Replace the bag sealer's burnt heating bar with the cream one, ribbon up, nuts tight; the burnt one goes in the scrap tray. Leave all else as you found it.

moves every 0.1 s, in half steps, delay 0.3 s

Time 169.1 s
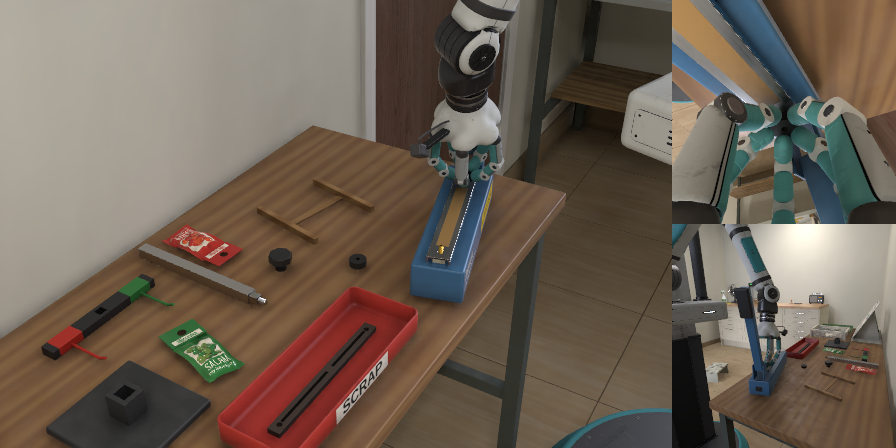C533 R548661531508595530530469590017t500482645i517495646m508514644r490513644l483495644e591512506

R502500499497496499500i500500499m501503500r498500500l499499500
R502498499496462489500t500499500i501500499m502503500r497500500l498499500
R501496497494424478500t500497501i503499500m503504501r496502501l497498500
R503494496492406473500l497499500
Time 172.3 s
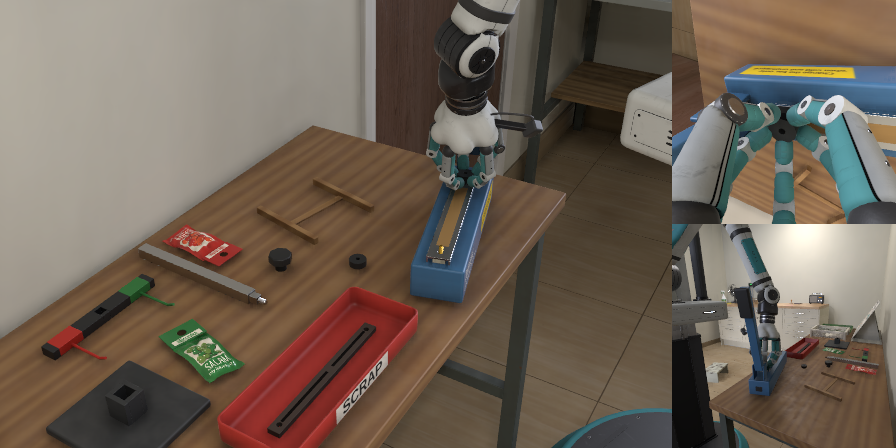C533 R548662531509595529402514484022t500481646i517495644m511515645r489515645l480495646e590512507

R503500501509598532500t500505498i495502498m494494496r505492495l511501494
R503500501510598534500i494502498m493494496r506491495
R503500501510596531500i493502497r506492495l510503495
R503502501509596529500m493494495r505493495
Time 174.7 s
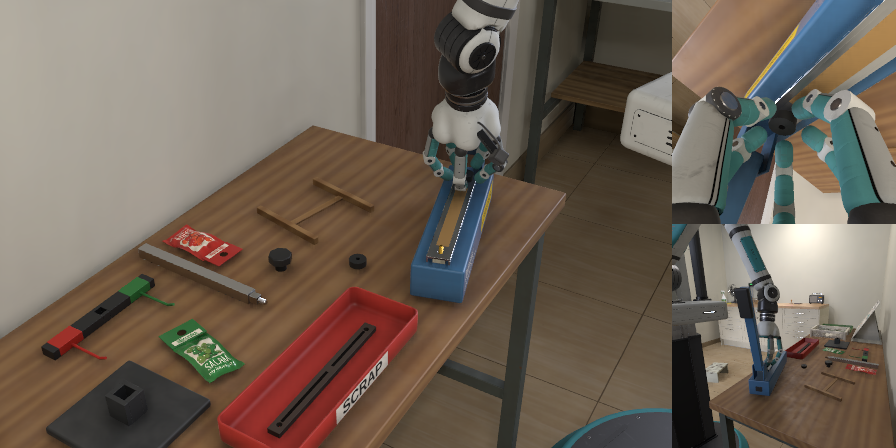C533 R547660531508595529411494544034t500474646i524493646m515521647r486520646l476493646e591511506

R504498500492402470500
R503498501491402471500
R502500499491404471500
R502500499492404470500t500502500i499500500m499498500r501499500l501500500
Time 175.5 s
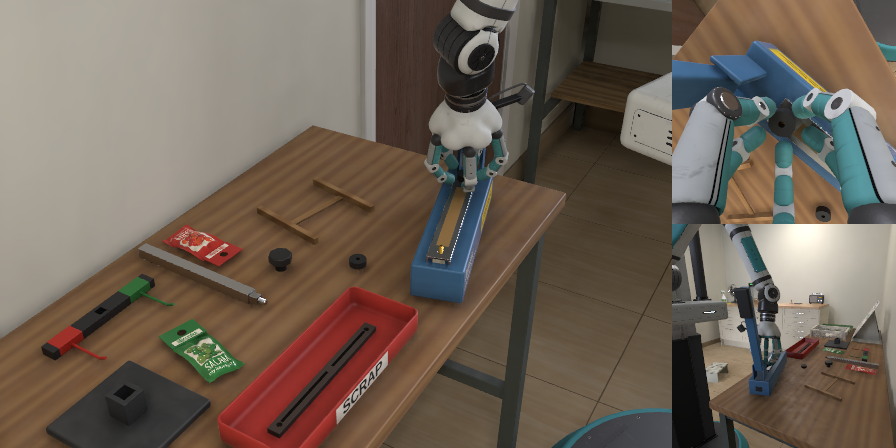C533 R547661531509595530454530417034t500475647i524492646m515521647r485520647l476492646e591511506

Rt500502498i497501498m498497498r502498498l503501498
Rt500506497i493502496m496494496r505495496l507502496
R503500501501506502500t500508495i490503494m494491494r507492494l509503494
R503498501504538511500m495493495l508502496
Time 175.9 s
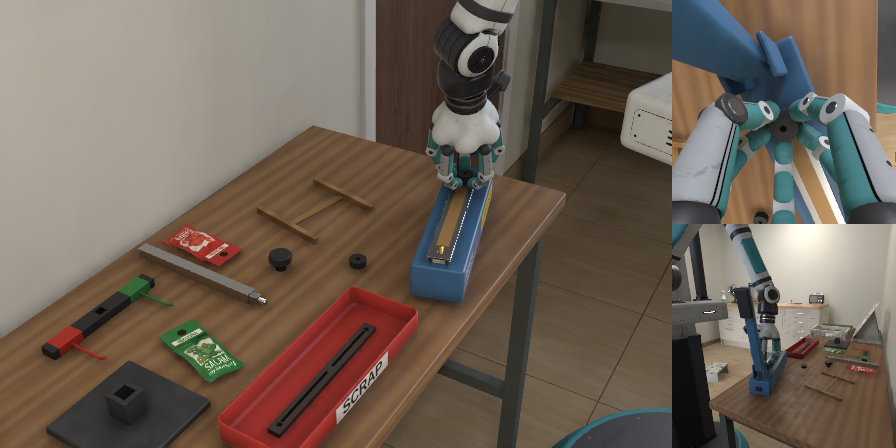C533 R548662531509595529492530405025t500479647i520493647m512517647r488516646l480494647e590512507

R503498501507574524500r506492495
R502498499509592529500t500507497
R502498499510598531500i492504496m495494496
R502498499509598532500
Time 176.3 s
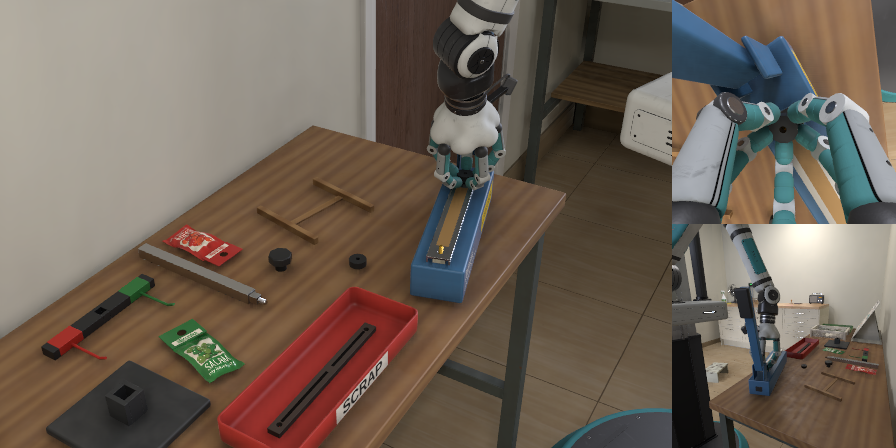C533 R548662532509595529472531409022t500480645i519493645m511514645r489515645l482495645e590512507

R503498501509598532500i494504497m495495497r505491495l509501495
R503498501509598532500
R502498499509598532500
R502498499509598532500
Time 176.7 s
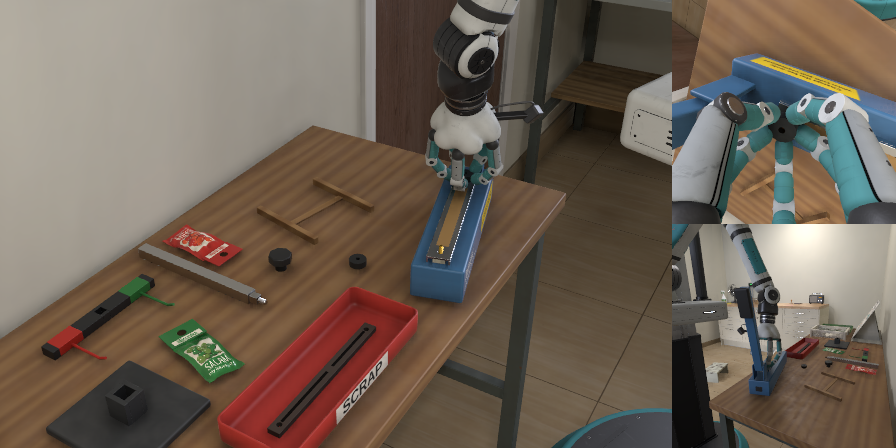C533 R548662531509595529413522455022t500481646i517493644m510514645r489515645l481495645e590512507

R503500501510596531500i496504499m495494496r506489494l509500496
R503500501510596531500
R503500501509598532500m494493496r506488493l509500496
R503500501509598532500
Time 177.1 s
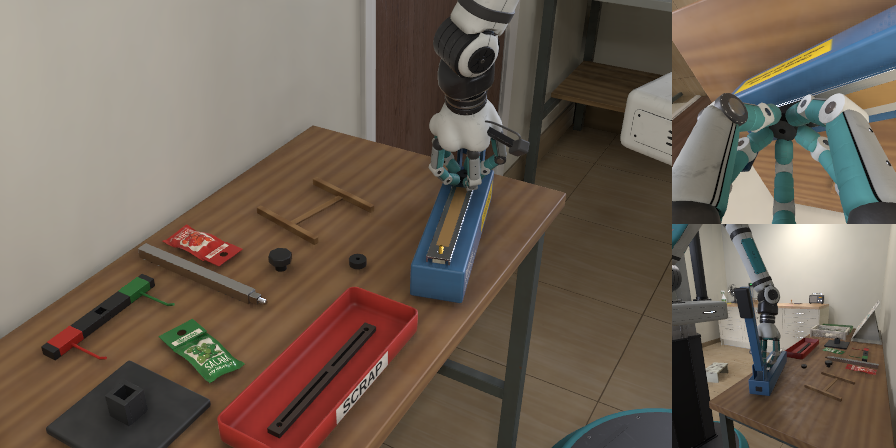C533 R548662531509595529404500527022t500482645i517494643m510515645r488516646l482495645e590512507

R503502501509598532500
R503502501509598532500
R503504501508596530500t500503498i496503498r504496497l507500496
R503504501508596530500t500504498i494503497m494492494r505495496l508500496
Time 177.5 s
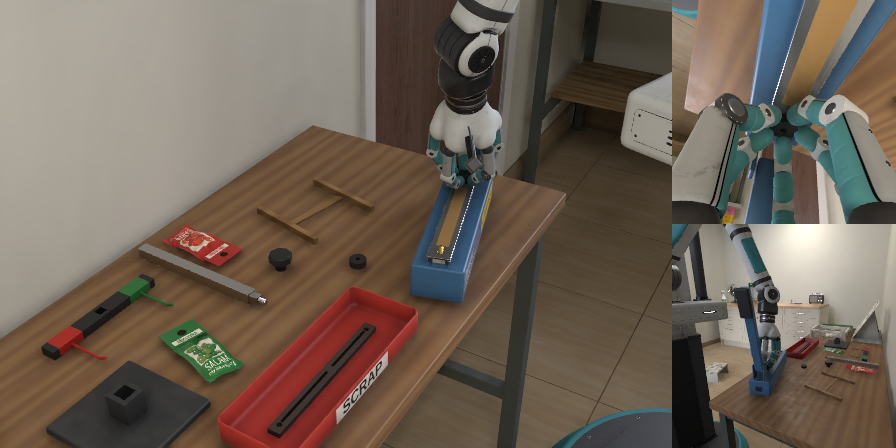C533 R548661531509595530449479583020t500483645i517495645m510516646r489513644l482495645e590512507

R503504501509598532500
R503504501507576524500t500502500i497502498m497497498r502497499l504499499
R503504501504536511500t500500501i500500499m502502502r499500500l500500501
R502502499t500499500m502503502l499499501
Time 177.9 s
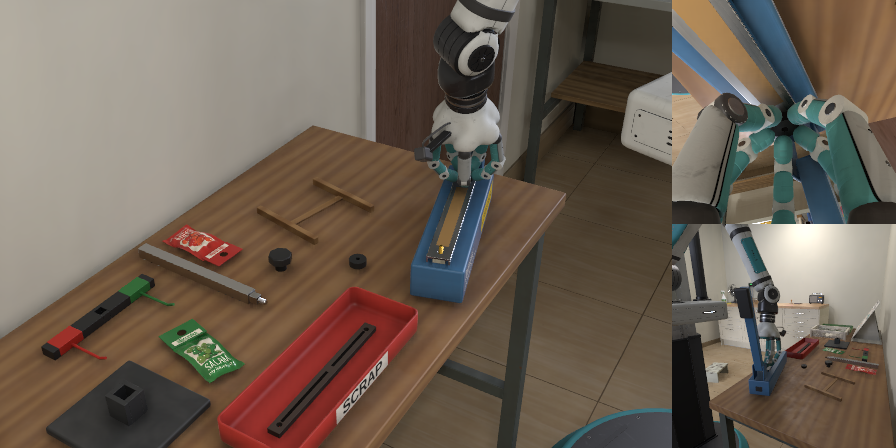C533 R548661531509595529523469592017t500483644i518494645m509514644r490513644l483496644e590512507

R502500499i500500499r498500500l499499500
R502498499497478495500t500499499i501500500m503503501r498500500l499499499
R502496499494438481500t500498499m503503501r498501500l498499499
R502494499492412473500t500497500i503499500m504504501r497502500l497498500
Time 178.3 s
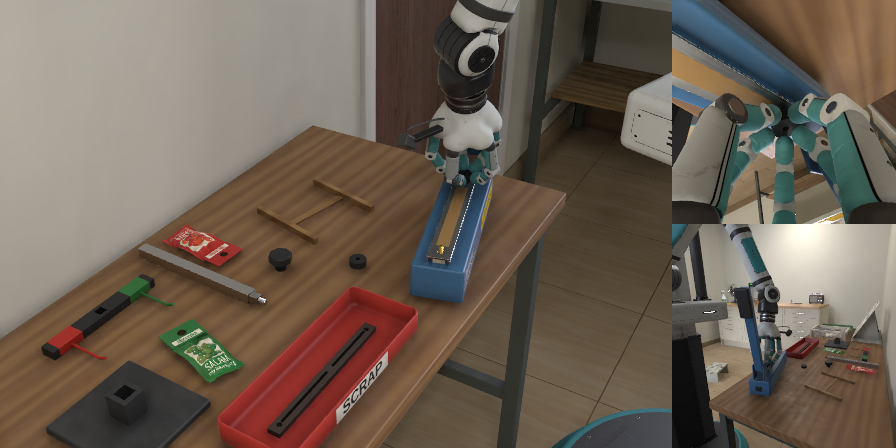C533 R548661531509595530548470582018t500482645i519494645m509514644r491514644l482497645e590512506

R502496499491404471500t500496501i504499501m504504501r497504501l496498501
R502498499491402471500t500496502i504499501r497505502l497498502
R502498499492402470500t500496502i503499501l497498502
R504498500492402470500i502499501r499503502
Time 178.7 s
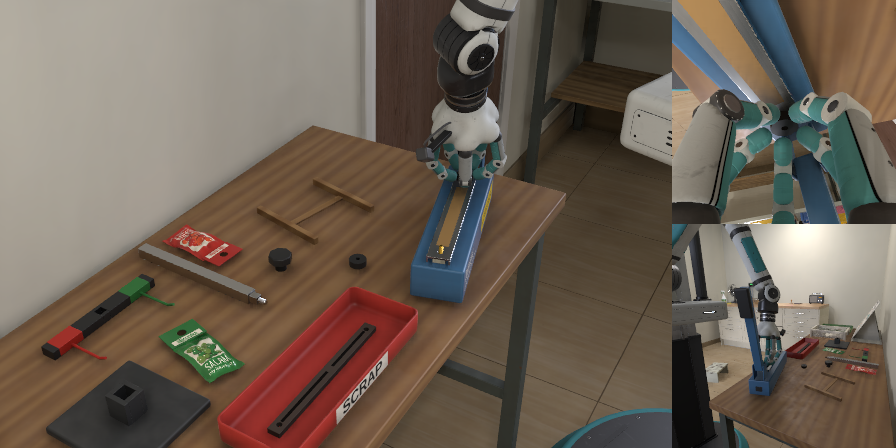C533 R547660531509595530500470596025t500480644i520493645m512518646r488515644l480495644e591512506

R504498500491402468500t500498501m501501500r499502501
R503498501491404468500r499502501
R502498499491404471500
R502498499491402471500t500499500l499499500
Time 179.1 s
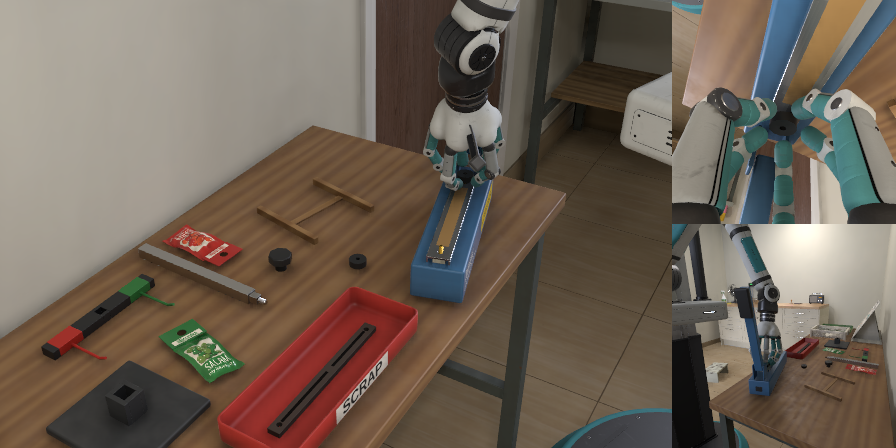C533 R548661531508595530430485569033t500475646i524492646m514520646r485519646l477493646e591511506

R503498501492402470500
R503500501492402470500
R502500499492404470500
R502498499492404470500
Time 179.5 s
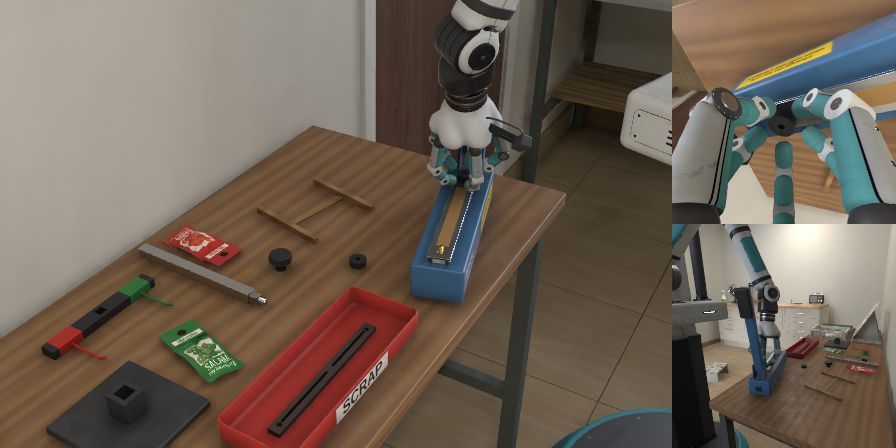C533 R548660531508595529401505513035t500475647i524492646m515521646r485521646l476493646e591511506

R502498499491402468500
R503500501490402469500t500503500i497501500m499498500r502498500l502501500
R505506504490400469500t500505500i496501500m498496500r503497500l503501500
R505508504492410473500i496501500r503496500
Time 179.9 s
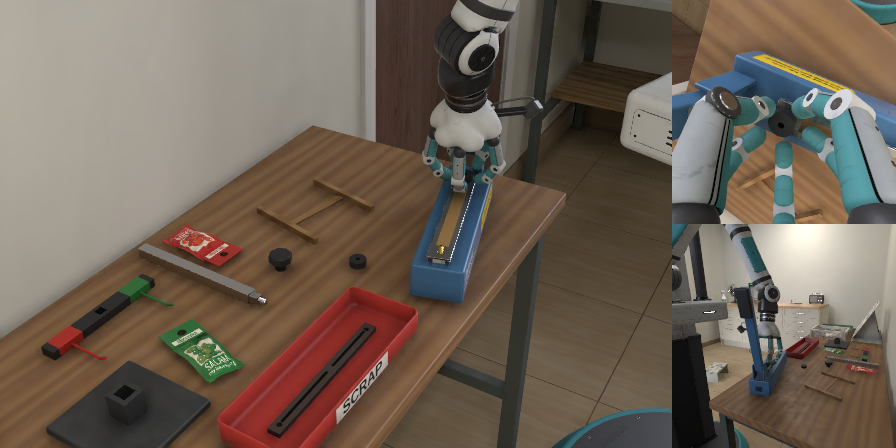C533 R547661531509595530428527436036t500474647i524492646m515521646r485521646l475492646e591512506

R504506503497448486500t500505500i495502500m497496500r503496500l504501500
R503502501500496500500m497497500
R503500501505548513500t500499500r501499501l504501501
R503500501508584526500t500503498i497501498m498499499r501498499l502501499
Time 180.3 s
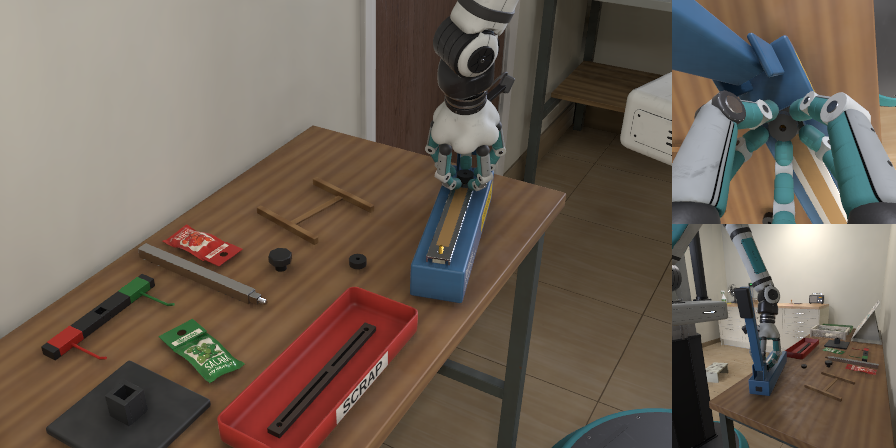C533 R548662531509595529485530406028t500478647i521493647m514518646r487518646l478493646e590512507

R503500501509598532500t500507496i493502495m496495496r503494496l506502496
R503500501509600532500t500511495i489504494m493493495r505490494l510503494
R503498501510600531500t500509496i491504495
R501498502510598531500r505490494l510502495
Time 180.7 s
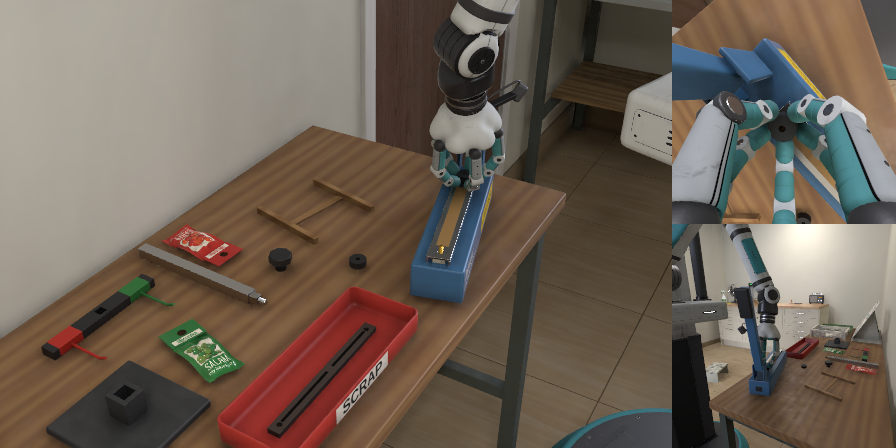C533 R548662531509595529451530418024t500479647i518494646m512515646r489516646l480494647e590512507

R500498500509598532500i493503497r505489494l510501495
R501498502509598532500m493494496
R501498502509598532500i494504497r504488493
R503498501509598532500
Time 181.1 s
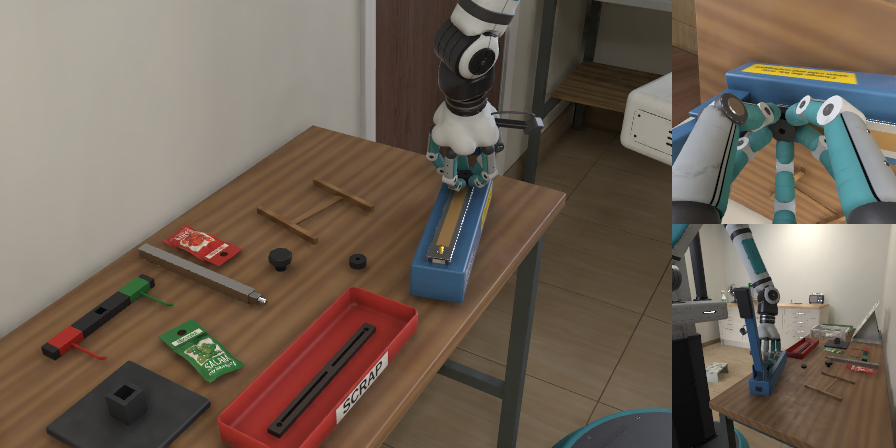C533 R548662531509595530404516477022t500481646i516494645m512515645r490516646l481495646e590512507

R503500501509596532500
R503500501509596529500r504486492
R503500501509598529500
R503500501509598532500i495505497m494492494
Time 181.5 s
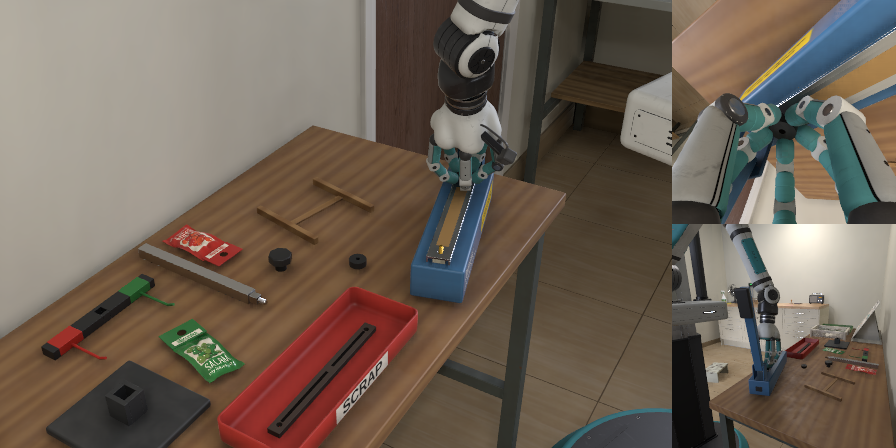C533 R548662531509595529413493549022t500482645i516494645m511515645r489516646l481495645e590512507

R503502501509598532500
R503504501509598532500t500505498i494505497r504492496
R503504501510598531500
R503504501509594529500i494503497m497494497r503493497l508499497
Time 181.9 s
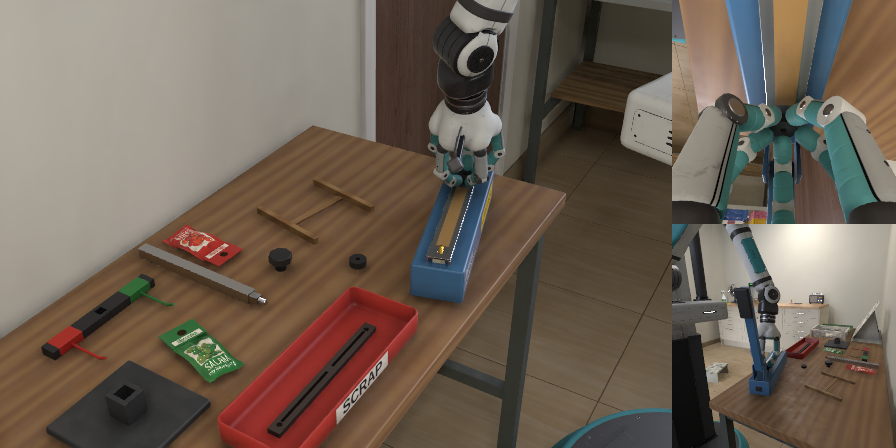C533 R548662531509595529471474592019t500482645i516495645m510516646r490512644l482495645e590512507

R503504501505564520500t500502500i497501499m500499500r501497499l503500499
R503504501501526511500t500499500i499500499m501502501r499500500l499500500
R503502501i500500499r498500500l498499500
R502500499500496500500t500499499m501503501r498500500
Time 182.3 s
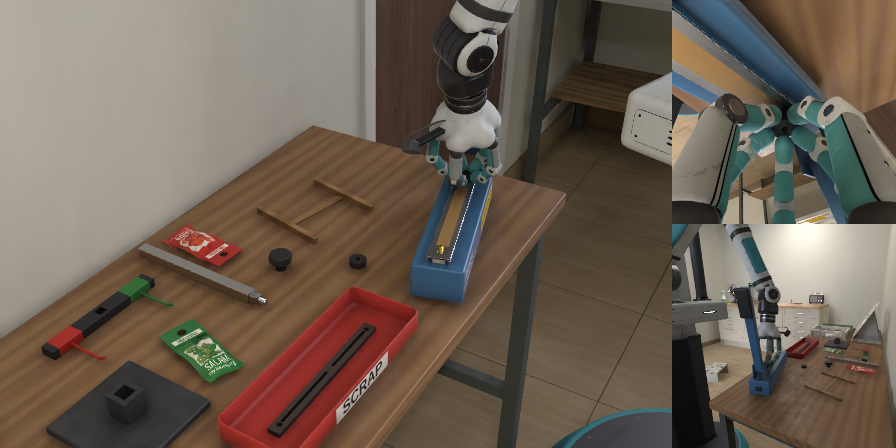C533 R548661531509595530542469585017t500482645i518495646m509513644r491513644l483496644e590512506

R502498499497466490500t500499499i501500499m502503500r498500500l498499500
R503496496494428478500t500497500i502500499m502503500r497502500l497499500
R503494496493408472500i503499500r497503500l497499500
R502496499491402471500t500496501i504499501m503503501r497504501l497498501
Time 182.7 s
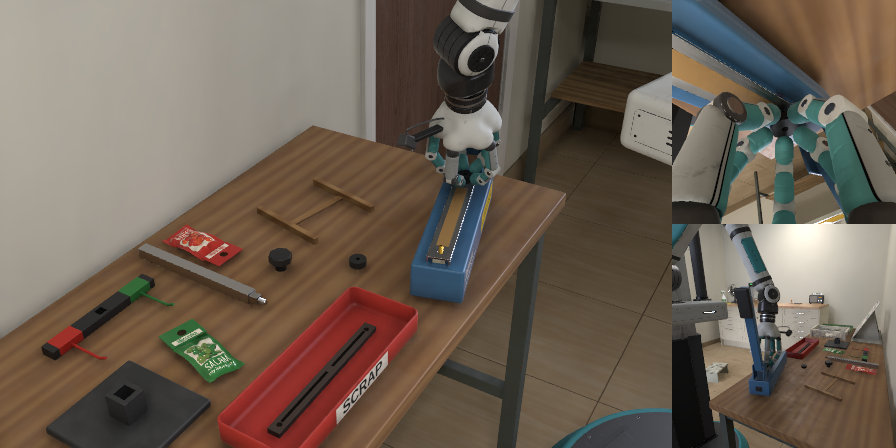C533 R547661531509595530544470584020t500481645i518494646m509515644r490514644l481495645e591512506

R503498501490402469500t500496501i504498501m503503501r498504502
R503498501491402468500t500497501i504499501m503503502r498504502l498498502
R502498499492402470500t500498501i503499501m503502502r499503502
R502498499491404471500l498499501
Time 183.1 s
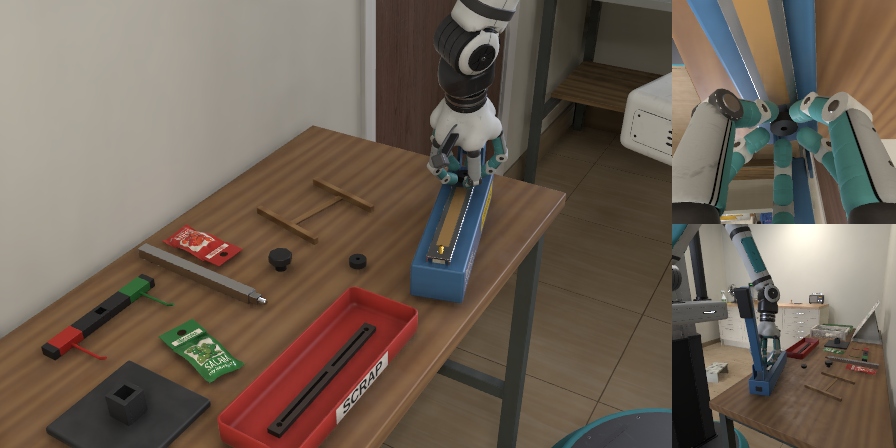C533 R547661531508595529475473593028t500477645i521493645m512518645r487517644l478494645e591512506

R503498501491404471500
R503498501492402470500r499501500
R503498498492402470500
R503498498491402468500
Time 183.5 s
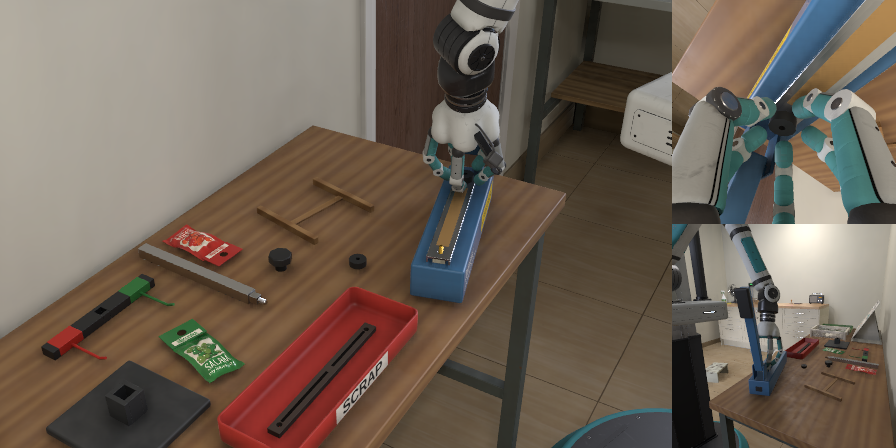C533 R547661531509595529415492551035t500475646i524492646m515521647r485520646l476492647e591512506

R503498501492402470500
R503500501492404470500
R502498499492404470500
R502498499490402469500i499500500m499499500l501500500
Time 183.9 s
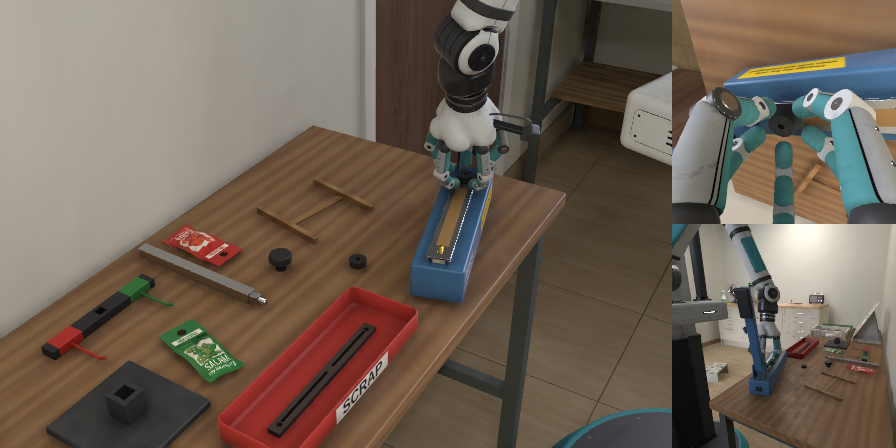C533 R548661531509595530403515480036t500474646i524492647m515521647r484521646l475492647e591511506

R504502503490400469500t500504500i496501500m497497500r502498500l504501500
R503508505492400470500t500505500i495501500m497496500r503497500l505501500
R503508505493422476500i495501500m497496500l505501500
R503504501498462488500t500504500i496501500m498497500r502497500l505501500
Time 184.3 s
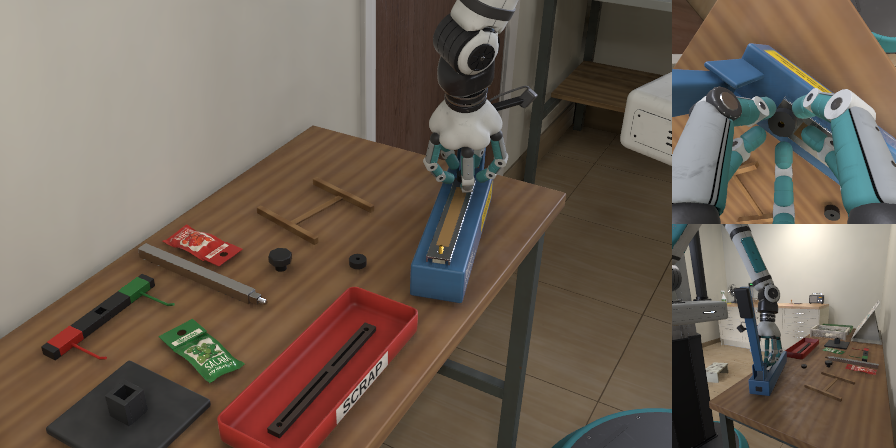C533 R548661531509595529447529420035t500475646i524492647m515520647r484521646l476492647e591512506

Rm501500500r502498501l503501500
Rt500501500m500499500r499501501
Rt500504498i494502497m498495498r502499499l505502497
R503500501502522508500t500507496i490504494m494491495r504495496l510504494
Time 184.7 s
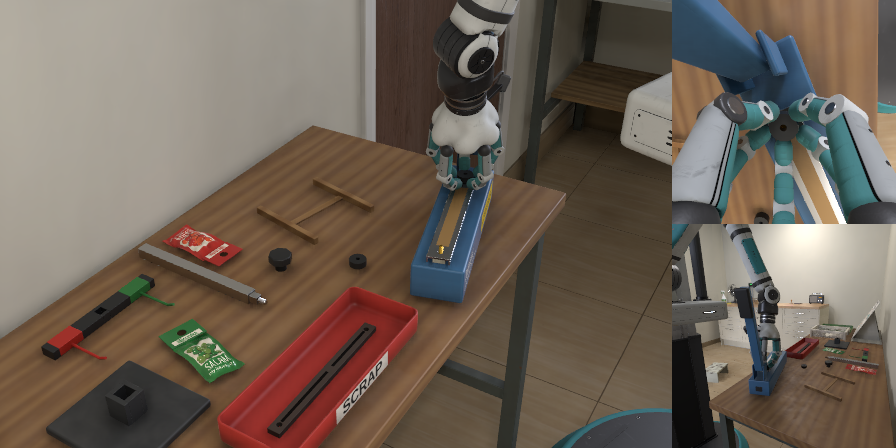C533 R548662531509595530492530405025t500479647i520493647m511516646r488516646l481493647e590512507

R503500501505562520500t500509495i487504493m493489494r506493495l512504493
R503500501507590528500i489504494m493490494
R503500501508598530500m493491495r504494497l512502494
R503500501510600531500
